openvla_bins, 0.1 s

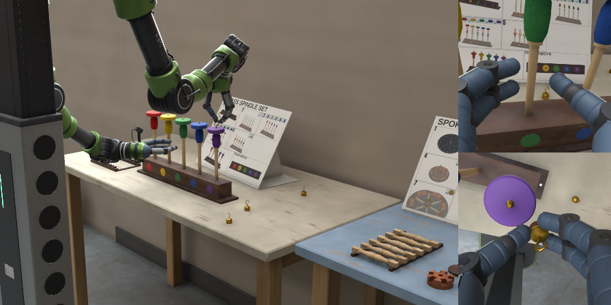R -33 -113 2148, 6 96 26, 88 7 -46, 7, tips 0 -11 144, 12 11 146, -12 14 146. L -209 -21 2314, 87 -12 48, 50 23 -84, 28, tips 0 23 146, 12 -22 146, -12 -22 146. Base. Camera 740, 0 -96 -26

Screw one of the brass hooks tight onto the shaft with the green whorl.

117 123 140 127 114 123 0 128 128 128 128 128 128 128 128 128 128 128 128 128 128 128 56 128 128 128 128 128 128 128 128 128 128 128 128
